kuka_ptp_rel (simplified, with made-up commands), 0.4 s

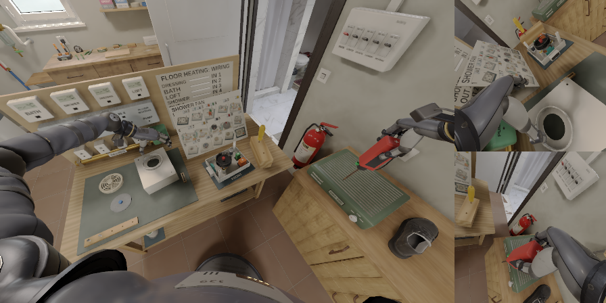R joints 84 88 -70 121 72 -75 43, 468 -400 389, 0 0 -100, 99 -15 0, 35, tips 27 22 124, 20 73 126, 3 71 125, -13 63 121, -28 67 109. L joints 73 64 -94 67 128 -52 -74, 559 420 154, 0 1 -100, -53 85 1, 96, tips 15 18 119, 21 -111 121, 4 -112 122, -12 -113 118, -28 -109 99. Torso joints 811. Base. Head 8 50. Camera 126 10 718, 64 9 -77, 14 -99 0

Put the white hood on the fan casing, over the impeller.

R: PTP_REL {A1 -0.01, A2 0.04, A3 -0.02, A4 -0.01, A5 0.02, A6 0.05, A7 -0.03}
R: GRIP(19.9)
L: PTP_REL {A1 -5.70, A2 -0.03, A3 2.74, A4 -6.89, A5 4.62, A6 -4.58, A7 -12.59}
